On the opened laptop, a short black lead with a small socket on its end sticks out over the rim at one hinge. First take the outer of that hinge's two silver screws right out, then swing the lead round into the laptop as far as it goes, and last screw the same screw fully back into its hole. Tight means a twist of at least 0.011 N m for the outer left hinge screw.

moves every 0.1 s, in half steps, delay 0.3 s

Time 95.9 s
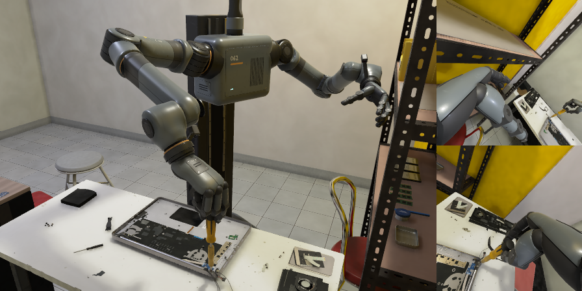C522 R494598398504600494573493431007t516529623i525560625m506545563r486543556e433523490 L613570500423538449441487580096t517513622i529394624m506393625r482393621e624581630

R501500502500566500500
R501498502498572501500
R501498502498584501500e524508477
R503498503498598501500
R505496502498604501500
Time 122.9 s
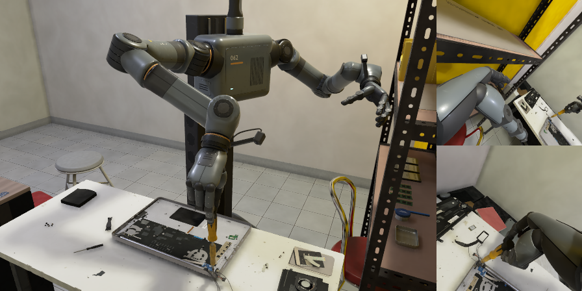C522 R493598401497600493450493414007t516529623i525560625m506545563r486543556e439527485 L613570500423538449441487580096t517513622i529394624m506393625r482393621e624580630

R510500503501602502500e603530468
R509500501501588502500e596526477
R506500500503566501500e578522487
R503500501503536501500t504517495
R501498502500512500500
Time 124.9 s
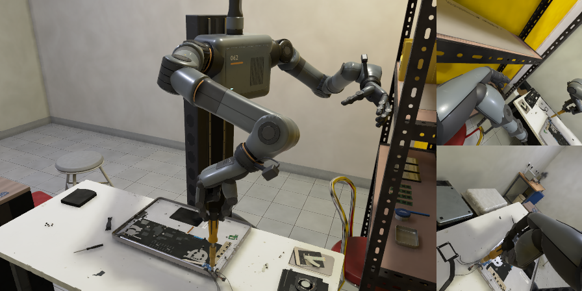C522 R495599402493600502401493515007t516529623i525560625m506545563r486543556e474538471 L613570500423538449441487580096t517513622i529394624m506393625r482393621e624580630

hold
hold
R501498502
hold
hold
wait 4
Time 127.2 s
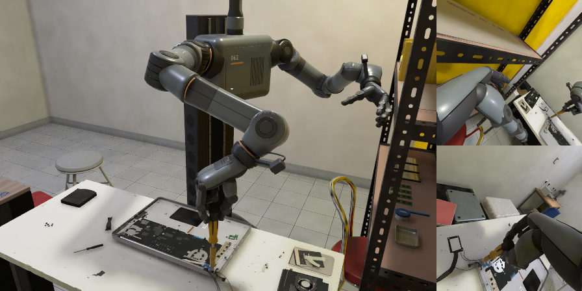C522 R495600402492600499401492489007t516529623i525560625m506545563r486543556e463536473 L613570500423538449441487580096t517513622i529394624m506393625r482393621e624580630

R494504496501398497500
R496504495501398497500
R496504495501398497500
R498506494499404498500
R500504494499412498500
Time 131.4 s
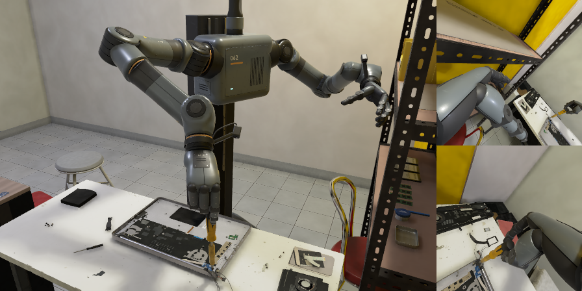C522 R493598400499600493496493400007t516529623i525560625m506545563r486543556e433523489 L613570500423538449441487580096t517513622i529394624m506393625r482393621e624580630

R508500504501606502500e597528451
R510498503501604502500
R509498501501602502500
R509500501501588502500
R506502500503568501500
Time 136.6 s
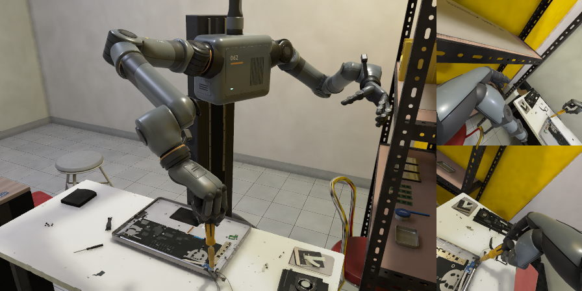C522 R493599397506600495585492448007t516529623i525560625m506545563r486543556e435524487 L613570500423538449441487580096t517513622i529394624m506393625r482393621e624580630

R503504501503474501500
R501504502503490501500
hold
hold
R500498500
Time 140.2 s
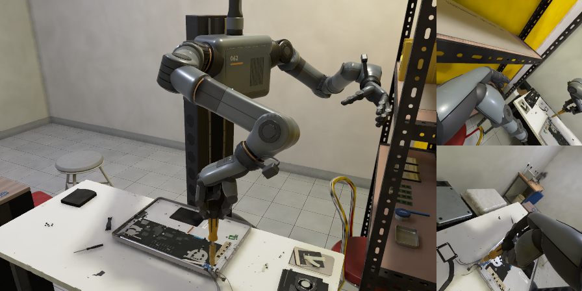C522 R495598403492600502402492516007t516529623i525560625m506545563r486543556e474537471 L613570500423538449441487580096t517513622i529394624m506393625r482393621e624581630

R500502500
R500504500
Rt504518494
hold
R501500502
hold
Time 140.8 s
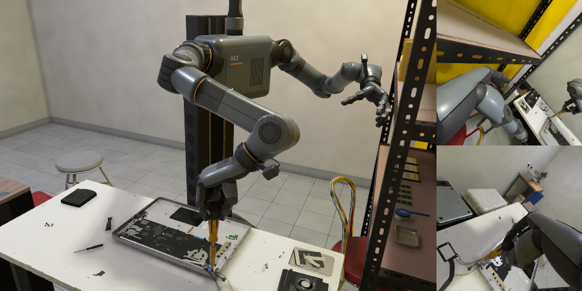C522 R496599402493600502401492515007t516529623i525560625m506545563r486543556e474538471 L613570500423538449441487580096t517513622i529394624m506393625r482393621e624581630

R500500500
hold
hold
hold
R497498499
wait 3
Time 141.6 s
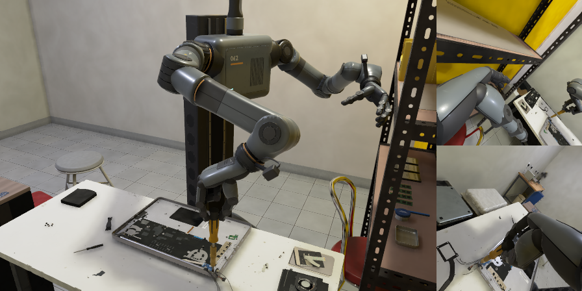C522 R496599403493600502401492515007t516529623i525560625m506545563r486543556e474538471 L613570500423538449441487580096t517513622i529394624m506393625r482393621e624581630

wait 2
R500500500
R500502500
R500504500
R498504501
R498504501
R500506500
hold
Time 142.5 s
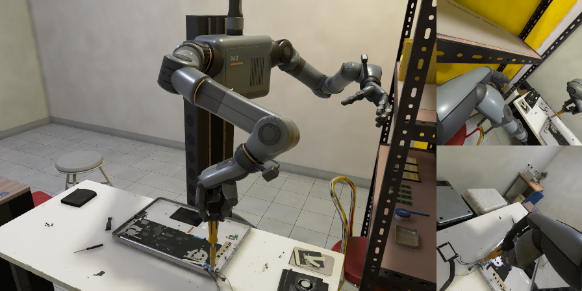C522 R495600402493600502401492515007t516529623i525560625m506545563r486543556e474538471 L613570500423538449441487580096t517513622i529394624m506393625r482393621e624581630

hold
hold
hold
R496506501502474499500
R494506502502446499500
R492504501502424499500
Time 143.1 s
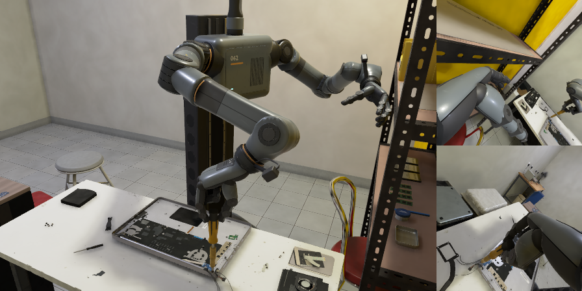C522 R495600402492600502402492516007t516529623i525560625m506545563r486543556e474538471 L613570500423538449441487580096t517513622i529394624m506393625r482393621e624581630

R492504501502408499500
R493506498501398497500e402466535
R493506498501398497500
R495506498501398497500
R496506495500398500500
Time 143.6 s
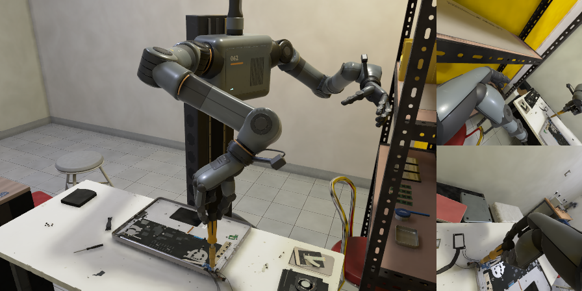C522 R494600402492600498407492464007t516529623i525560625m506545563r486543556e458534474 L613570500423538449441487580096t517513622i529394624m506393625r482393621e624581630

R498506494500398500500
R498508494501398497500
R498508494501404497500
R498508494501412497500
R501508496502426499500
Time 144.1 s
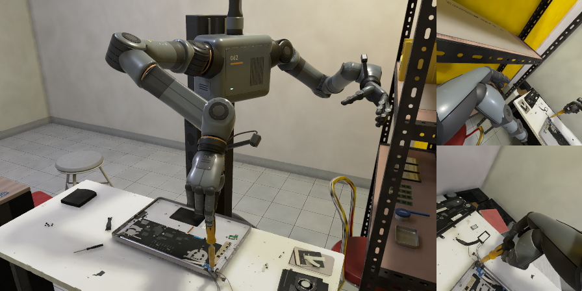C522 R492600400496600493467492406007t516529623i525560625m506545563r486543556e436526486 L613570500423538449441487580096t517513622i529394623m506393625r482393621e624581630

R501506496500440500500
R500506494500446500500t506518495
R498508494500450500500
R501508497500452500500
R504506499500452500500
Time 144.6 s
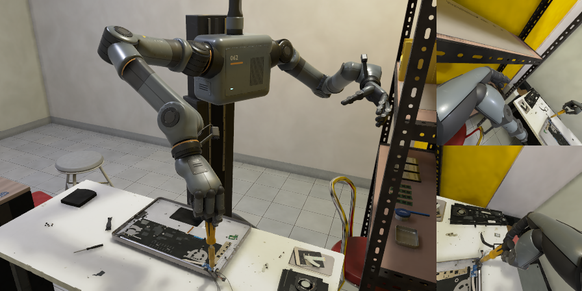C522 R493599398503600493549493413007t516529623i525560625m506545563r486543556e431523491 L613570500423538449441487580096t517513622i529394624m506393625r482393621e624581630

R504508499502450499500
R506508500502448499500
R507506502502446499500
R507506502502450499500
R506506500500458500500
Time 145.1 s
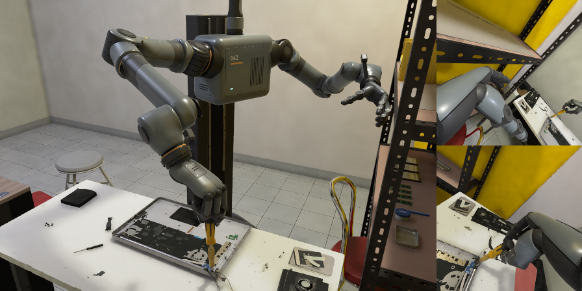C522 R493599397506600495582492444007t517529623i525560625m506545563r486543556e435525487 L613570501423538449441487580096t517513622i529394624m506393625r482393621e624581630

R503506501500474500500
hold
Rt503518495
hold
hold
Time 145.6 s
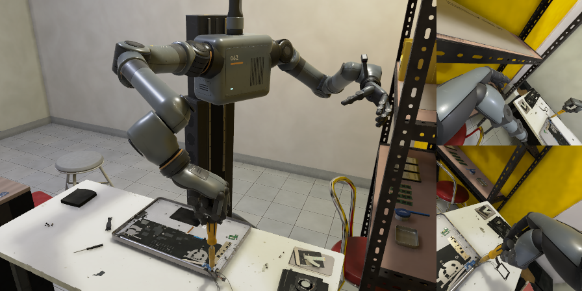C522 R495599398508600497598492480007t517529623i525560625m506545563r486543556e442531482 L613570500423538449441487580096t517513622i529394624m506393625r482393621e624581630

hold
hold
hold
R502500499
R502494499501502502500
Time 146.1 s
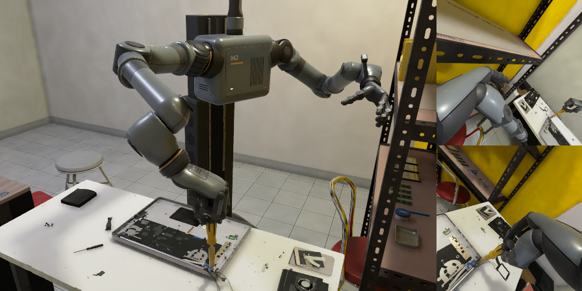C522 R495599398508600497598492480007t516529623i525560625m506545563r486543556e442531482 L613570500423538449441487580096t517513622i529394624m506393625r482393621e624581630

R500492500500516500500
R498492501500534500500
R492494503498548501500
R492494503498558501500
R495498504500558500500
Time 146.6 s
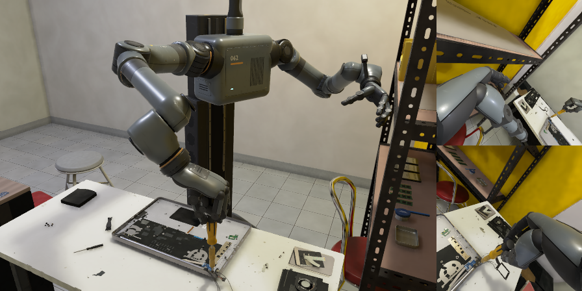C522 R495599398507600498597493478007t516529623i525560625m506545563r486543556e441530482 L613570500423538449441487580096t517513622i529394624m506393625r482393621e624581630

R499500503500554500500
R501500502500552500500
R501498504499552498500
R501498504499552498500
R499500504500556500500
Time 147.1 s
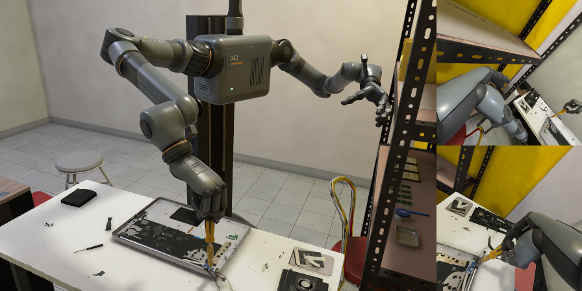C522 R493598398504600495573493432007t516529623i525560625m506545563r486543556e433523490 L613570500423538449441487580096t517513622i529394624m506393625r482393621e624581630

R499500504498564501500
R501500504498570501500e511502490
R501498504498582501500
R503496503498596501500
R504500505500604500500
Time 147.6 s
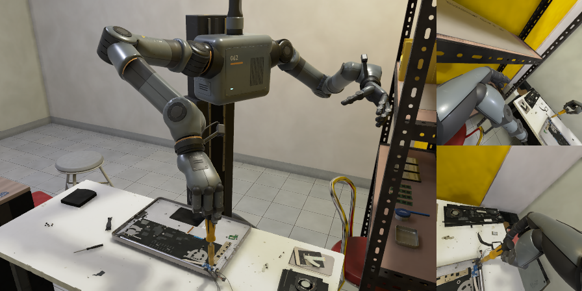C522 R492598399501600494534493406007t516529623i525560625m506545563r486543556e431523492 L613570500423538449441487580096t517513622i529394624m506393625r482393621e624581630

R504500505500606500500
R504498505501604502500
R506498504501604504500e596528449
R508500504501606504500
R510500503501604502500
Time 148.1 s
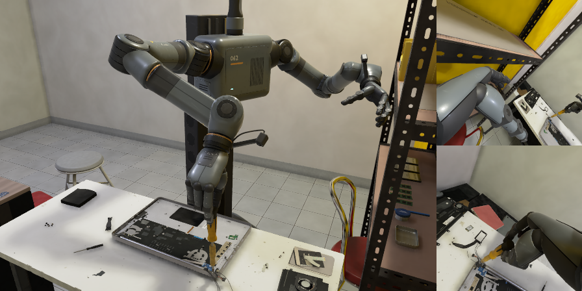C522 R493598401496600494444493418007t516529623i525560625m506545563r486543556e442528482 L613570500423538449441487580096t517513622i529394624m506393625r482393621e624581630

R508500504501588502500
R505500502501568502500
R503500501500540500500
R501500502t505519494
R499500503500502500500
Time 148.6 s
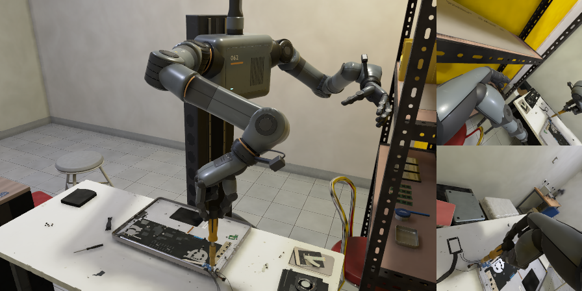C522 R495598402492600500400492497007t516529623i525560625m506545563r486543556e467537472 L613570500423538449441487580096t517513622i529394624m506393625r482393621e624580630

hold
hold
hold
hold
hold
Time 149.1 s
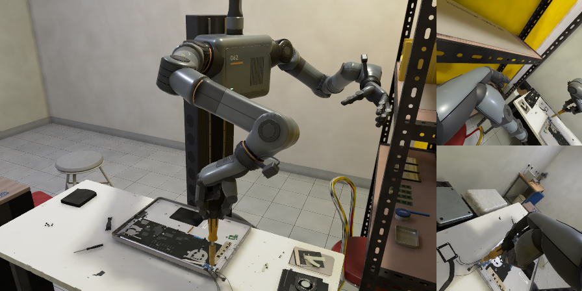C522 R495598402492600502401492515007t516529623i525560625m506545563r486543556e473539471 L613570500423538449441487580096t517513622i529394624m506393625r482393621e624580630

R501500502
R501502502
R501504502
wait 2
R500500500
hold
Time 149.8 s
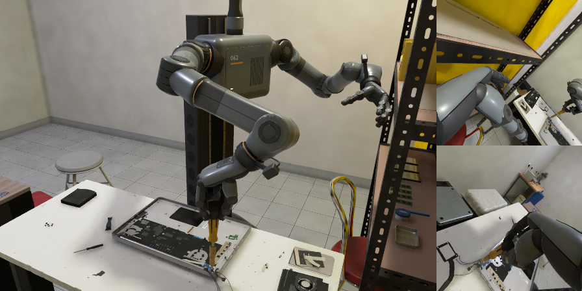C522 R495599403492600502401492515007t516529623i525560625m506545563r486543556e473539471 L613570500423538449441487580096t517513622i529394624m506393625r482393621e624580630

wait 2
R500500500
R500502500
R500504500
R500504500
R500504500
hold
R500504500
hold
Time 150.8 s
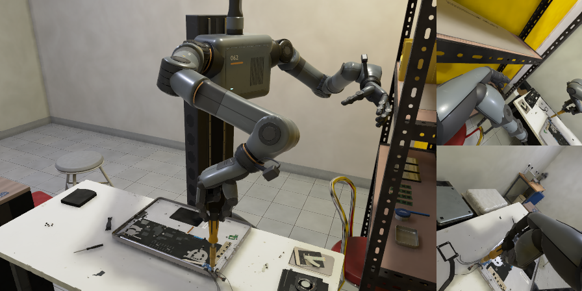C522 R496600403492600502401492515007t516529623i525560625m506545563r486543556e473539471 L613570500423538449441487580096t517513622i529394624m506393625r482393621e624580630

hold
R496504501502474499500e471484502
R494504502502446499500
R490504501502424499500
R489504500502408499500
R489504500501400497500
R493504498501398497500e405462544
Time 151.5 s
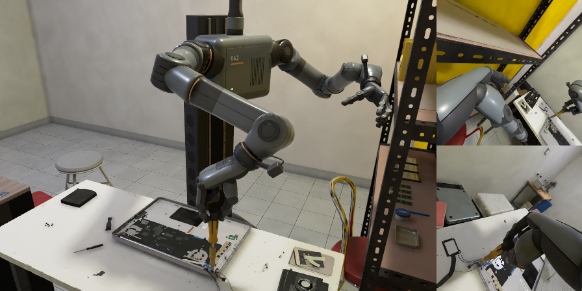C522 R495600403492600500400492495007t516529623i525560625m506545563r486543556e467537472 L613570500423538449441487580096t517513622i529394624m506393625r482393621e624581630

R494504496502398499500
R494504496502398499500
R495506493501398497500
R495506493501400497500
R498506494501406497500
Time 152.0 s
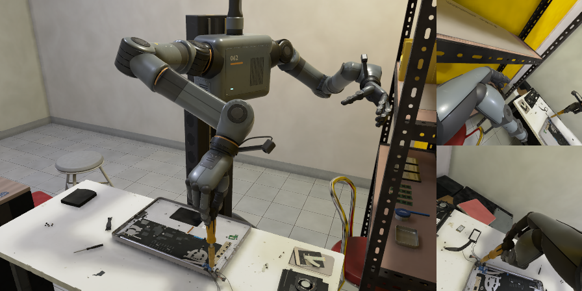C522 R493600401495600494443492419007t516529623i525560625m506545563r486543556e443528481 L613570500423538449441487580096t517513622i529394624m506393625r482393621e624581630

R498506494501414497500
R500506494499426498500
R499504492499440498500
R500504494500448500500
R500506494500450500500
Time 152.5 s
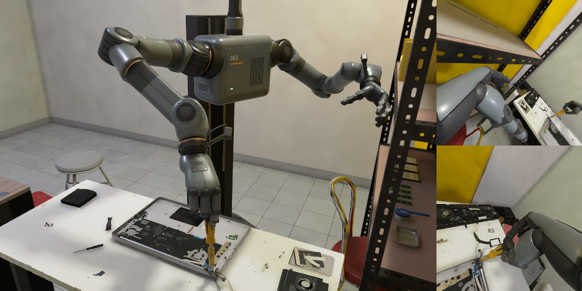C522 R492599399501600493528493404007t516529623i525560625m506545563r486543556e431523492 L613570501423538449441487580096t517513622i529394624m506393625r482393621e624581630

R501506496500450500500
R503504497500450500500
R504504499503450501500e527510475
R506504500502448499500
R508504499500446500500
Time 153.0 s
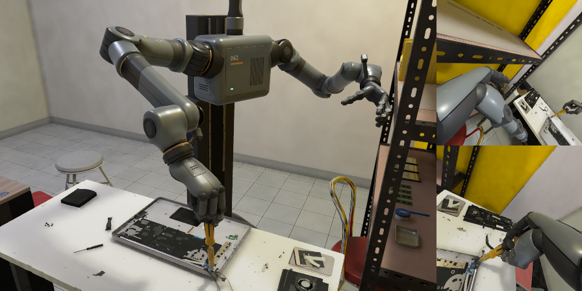C522 R492599397505600494571492430007t516529623i525560625m506545563r486543556e433523490 L613570501423538449441487580096t517513622i529394624m506393625r482393621e624581630

R504504501500452500500
R504504501502460499500
R503504501502476499500
hold
hold
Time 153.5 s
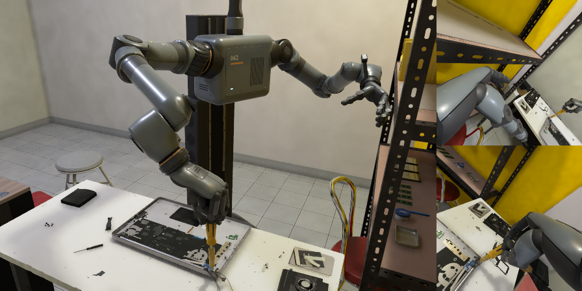C522 R494599397507600496595492471007t517529623i525560625m506545563r486543556e441528483 L613570500423538449441487580096t517513622i529394624m506393625r482393621e624581630

R498498501501500502500
R497492499501504502500
R497492499500518500500
R499492503500534500500
R496494506501550502500
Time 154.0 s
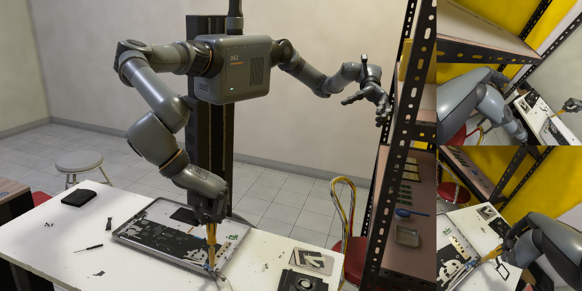C522 R495599398508600498598492481007t517529623i525560625m506545563r486543556e443530481 L613570500423538449441487580096t517513622i529394624m506393625r482393621e624581630

R495494504498558501500
R497496503498558501500
R499498504500556500500
R499500504499552498500
R499498504499550498500
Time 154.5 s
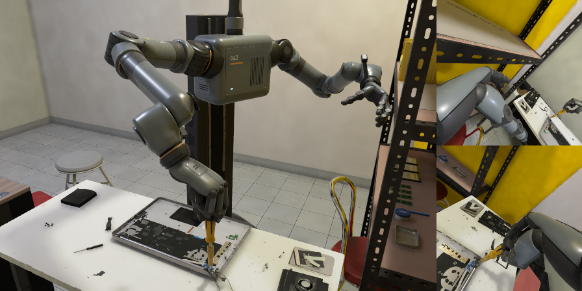C522 R493598398505600496585493448007t516529623i525560625m506545563r486543556e436524487 L613570500423538449441487580096t517513622i529394624m506393625r482393621e624581630

R499500504500552500500
R499500504500558500500
R502500506498564501500
R503498503498570501500
R501498504498582501500
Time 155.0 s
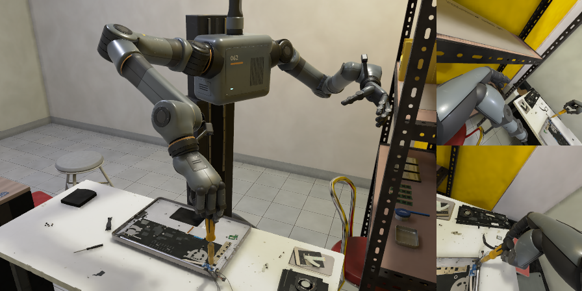C522 R492598399503600494550493414007t517529623i525560625m506545563r486543556e431522492 L613570500423538449441487580096t517513622i529394624m506393625r482393621e624581630

R502498506498596501500e542514462
R505500507498604501500
R506498504498604501500
R506498504501604502500
R508498504501606502500e598526448
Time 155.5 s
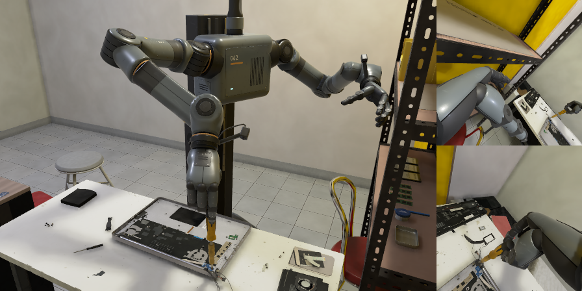C522 R493598400498600493479493402007t516529623i525560625m506545563r486543556e435524488 L613570500423538449441487580096t517513622i529394624m506393625r482393621e624581630

R510500503501606502500
R510498503501604502500
R508500504503590501500
R507500502503570501500
R504500501500540500500
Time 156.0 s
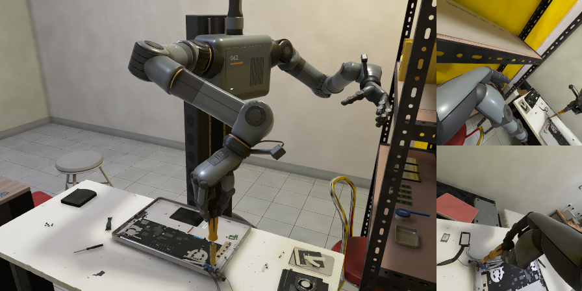C522 R494598402493600497407492464007t517529623i525560625m506545563r486543556e458531475 L613570500423538449441487580096t517513622i529394624m506393625r482393621e624580630

R501500502500514500500
hold
hold
hold
R499500498
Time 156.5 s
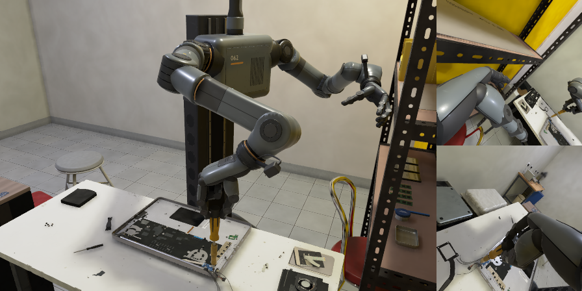C522 R496598403493600502402492516007t517529623i525560625m506545563r486543556e474538471 L613570500423538449441487580096t517513622i529394624m506393625r482393621e624580630

R497500499
R497502499
R498504501
R500504500t504518494
R500504500
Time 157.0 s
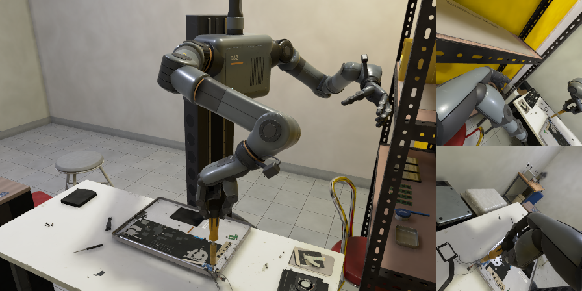C522 R496598403493600502402492516007t517529623i525560625m506545563r486543556e474538471 L613570500423538449441487580096t517513622i529394624m506393625r482393621e624580630

hold
hold
hold
hold
R500500500
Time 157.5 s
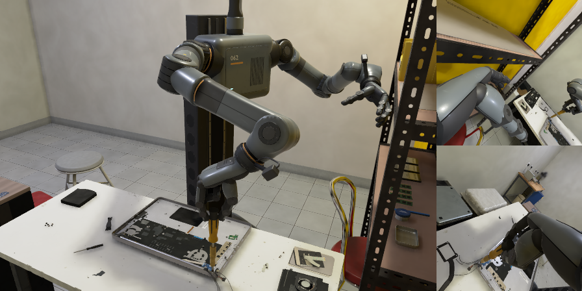C522 R495599403493600502402492516007t516529623i525560625m506545563r486543556e474538471 L613570500423538449441487580096t517513622i529394624m506393625r482393621e624580630

R500502500
R500504500
hold
R498504501
hold
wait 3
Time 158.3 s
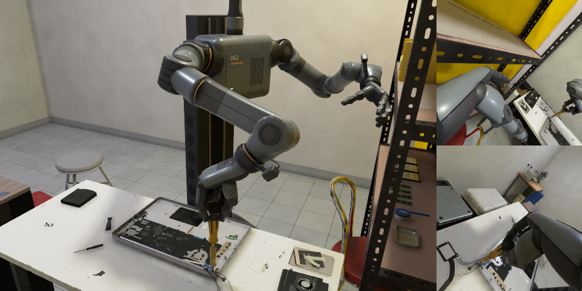C522 R495600403493600502402492516007t516529623i525560625m506545563r486543556e474538471 L613570500423538449441487580096t517513622i529394624m506393625r482393621e624580630

R498504501500474500500e473484503 Le501500502
R496504499500446500500
R492504501502424499500
R490504501502408499500
R491504499502400499500
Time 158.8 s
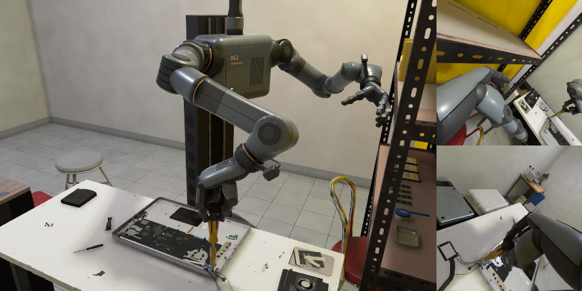C522 R495600402492600501401492508007t516529623i525560625m506545563r486543556e471537471 L613570500423538449441487580096t517513622i529394624m506393625r482393621e624580630

R493504498502398499500
R494506496501398497500e413468548
R496506495501398497500
R496506495501398497500
R496506495502398499500
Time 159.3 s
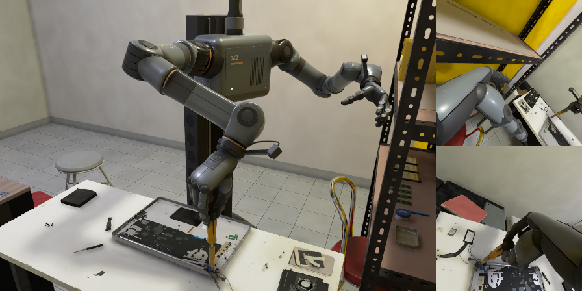C522 R493600401493600495427492432007t516529623i525560625m506545563r486543556e448530479 L613570500423538449441487580096t517513622i529394624m506393625r482393621e624580630

R498506494502404499500
R500506494501412497500
R501506496499426498500
R499506496499440498500
R498506494500448500500
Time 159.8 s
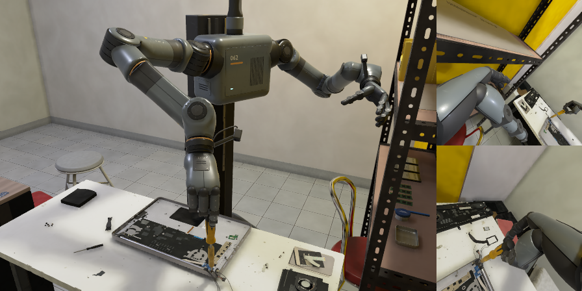C522 R492599399499600493512493401007t516529623i525560625m506545563r486543556e432523490 L613570501423538449441487580096t517513622i529394624m506393625r482393621e624580630

R500506494500450500500
R501506496500452500500
R504506499502452499500
R504506501502450499500
R506504500502446499500
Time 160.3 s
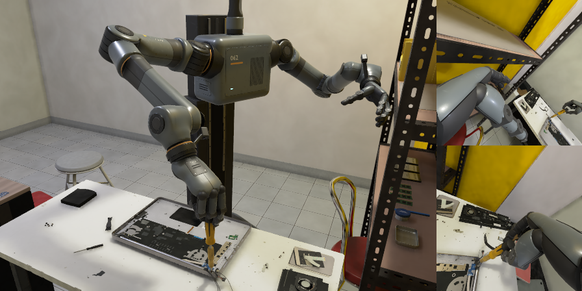C522 R493599397504600493564492424007t516529623i525560625m506545563r486543556e433522490 L613570501423538449441487580096t517513622i529394624m506393625r482393621e624580630

R506504500502446499500
R507504502500450500500
R505504502500458500500
R503504501502474499500
hold
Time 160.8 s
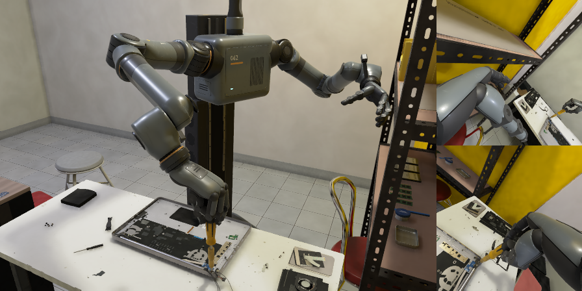C522 R494599397507600496592492462007t516529623i525560625m506545563r486543556e439528484 L613570500423538449441487580096t517513622i529394624m506393625r482393621e624580630

hold
hold
hold
R500498500
R500494500500502500500
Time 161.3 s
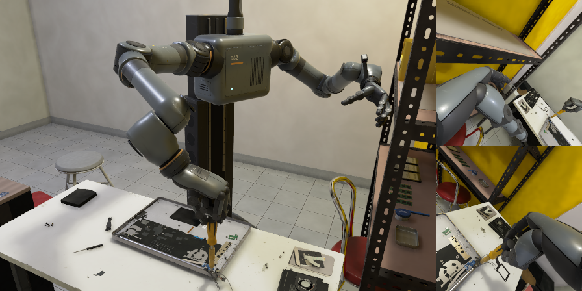C522 R495599398508600498598492481007t516529623i525560625m506545563r486543556e443531481 L613570500423538449441487580096t517513622i529394624m506393625r482393621e624580630

R498492501500518500500
R497492503500536500500
R495494504498550501500
R493496505499556503500
R497498503500556500500
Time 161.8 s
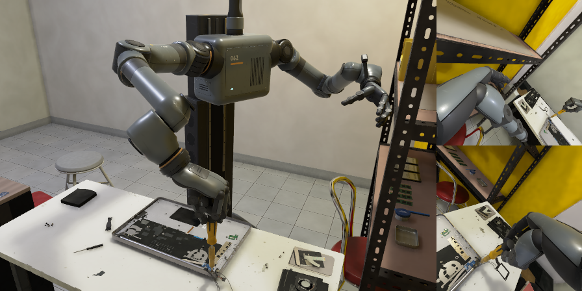C522 R495599397507600498597492475007t516529623i525560625m506545563r486543556e441530482 L613570500423538449441487580096t517513622i529394624m506393625r482393621e624580630

R499500503500556500500
R499498503500554500500
R499498504499552498500
R499500504499552498500
R499502504500556500500
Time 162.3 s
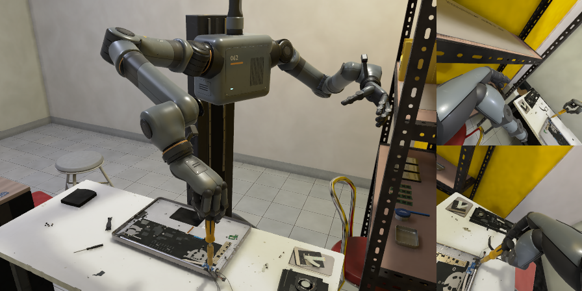C522 R493598398505600495576493436007t516529623i525560625m506545563r486543556e433523490 L613570500423538449441487580096t517513622i529394624m506393625r482393621e624580630

R499500504498564501500
R501498504498570501500
R501498504498582501500e524508477
R501498504498596501500
R504496505498604501500
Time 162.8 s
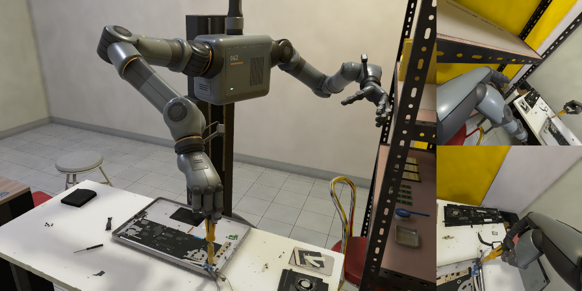C522 R492598399501600494534493406007t516529623i525560625m506545563r486543556e431523492 L613570500423538449441487580096t517513622i529394624m506393625r482393621e624580630

R503500508501606502500
R504500505501604502500e583526447
R508498504501604502500
R508498504501606502500
R510500503501604502500
